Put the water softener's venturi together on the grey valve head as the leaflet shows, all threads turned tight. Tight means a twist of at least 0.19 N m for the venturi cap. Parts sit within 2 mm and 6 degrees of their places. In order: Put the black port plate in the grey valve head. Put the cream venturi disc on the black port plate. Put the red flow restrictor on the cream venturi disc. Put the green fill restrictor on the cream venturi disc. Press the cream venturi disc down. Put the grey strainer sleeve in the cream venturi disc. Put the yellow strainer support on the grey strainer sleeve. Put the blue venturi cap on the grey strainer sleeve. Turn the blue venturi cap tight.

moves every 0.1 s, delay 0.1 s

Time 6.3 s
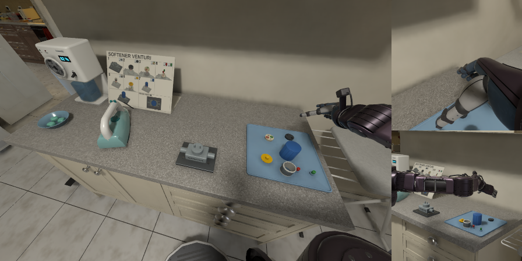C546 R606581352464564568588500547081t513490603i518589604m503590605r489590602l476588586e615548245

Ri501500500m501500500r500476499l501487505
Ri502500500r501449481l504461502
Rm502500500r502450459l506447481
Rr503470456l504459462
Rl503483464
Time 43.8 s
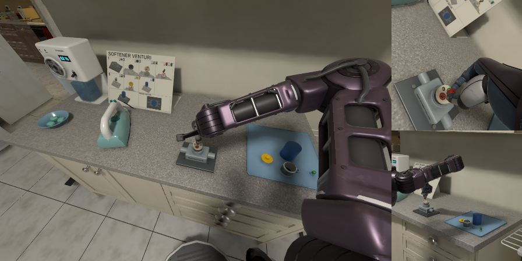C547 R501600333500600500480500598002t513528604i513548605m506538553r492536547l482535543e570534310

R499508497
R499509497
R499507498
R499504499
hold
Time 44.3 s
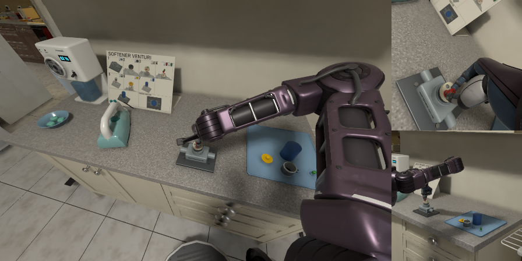C547 R501604333500600500480500598002t513528604i513548605m506538553r492536547l482535543e570536310

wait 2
R499501499
R499503500
R500505500
R500506499
R499504499
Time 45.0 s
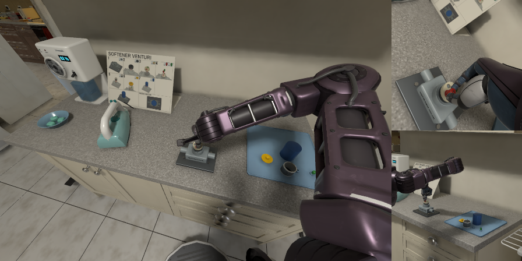C547 R501606333500600500480500598002t513528604i513548605m506538553r492536547l482535543e570538311

hold
R499500499
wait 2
Rt500505499i501494498
Rt500499500i500499500
Rt500498500i500502500
Rt500496500i499504500
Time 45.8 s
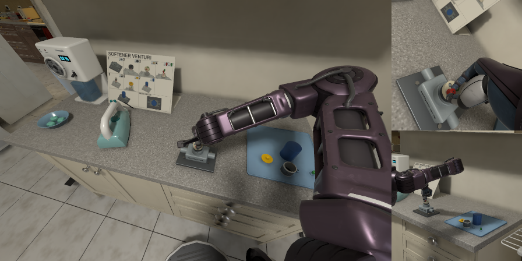C547 R501606333500600500480500598005t513526604i513549606m506538553r492536547l482535543e570538311

Rt500493500i499510499m500500502r500500501l500500501
Rt500493500m500498503r500498505l500499503
Rt500497500m500499506r500499504
R499499499i500502500m500500503l501498504
Rm500500505r500500502l500500503
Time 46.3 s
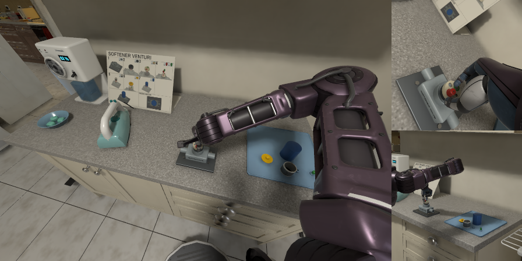C547 R501606333500600500480500598014t513521604i512559605m506537558r492535551l482533547e570538311

Rt499500500m499500504
R499495499m499500504r500500502l500500501
R500486499r500500502l500500501
R508478497500502500500
R523474495500503500500r500500502l501500501e526484482
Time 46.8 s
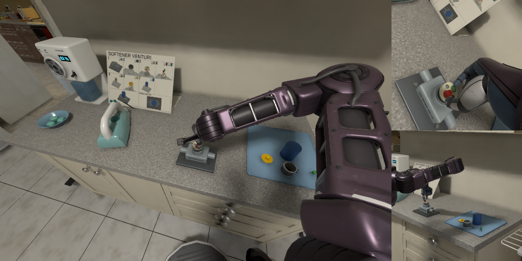C547 R503601333500600500481500598014t512521604i513559605m505536562r492534554l481534549e572535309

R539477493500504500500l501499501
R550485490500506500500
R556493489500507500500
R557497490500507500500
R558499490499508499500
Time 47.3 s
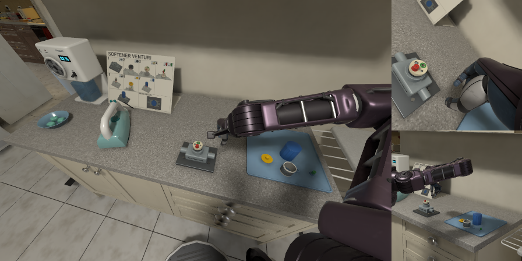C547 R528594329499600501491499600014t512521604i513559605m505536562r492534555l482533550e596538290

R557500490499509499500
R556500490500509499500
R556501489500509499500
R556501489500510499500
R557501490500510500500e512529444
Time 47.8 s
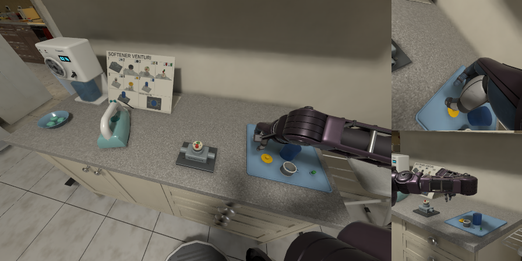C546 R561595323499600500509500600014t512521604i513559605m505536562r492534555l482533550e613556261

R558500490499510500500e508518445
R559500490499510499500e503507451
R557499491500509499500e501499455
R557500491500509499500e500491458
R557502491500508499500e498489465
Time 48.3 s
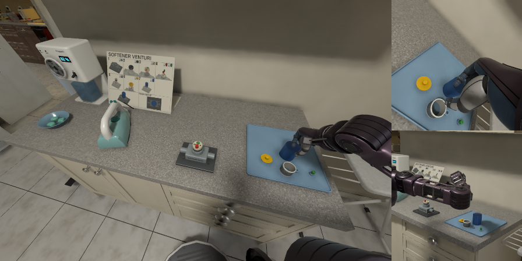C546 R592595318499600500525501597014t512521604i513559605m505536562r492534555l482533550e615559236

R557506491500508499500e497495470
R552515492500507499500e496502479
R542526493500506499500
R528533496501505500500
R514535498
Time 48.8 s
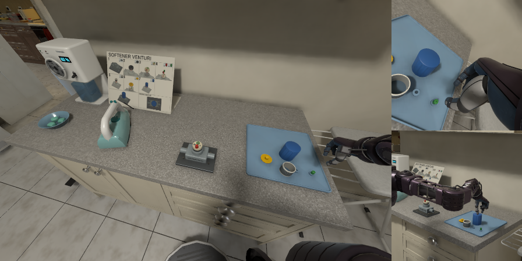C546 R614607314499600500536500593014t512521604i513559605m505536562r492534555l482533550e613559226

R504530499500502499500
R499521500
R498512500
hold
R499501500
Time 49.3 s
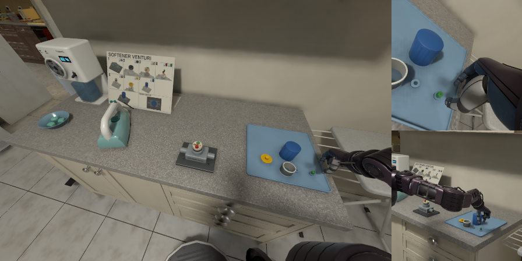C546 R615615314500600500537500593014t512521604i513559605m505536562r492534555l482533550e613560226

R499500501
hold
R498503502
R497509503e500506503
R497515503e501505505
R497520503e501505506
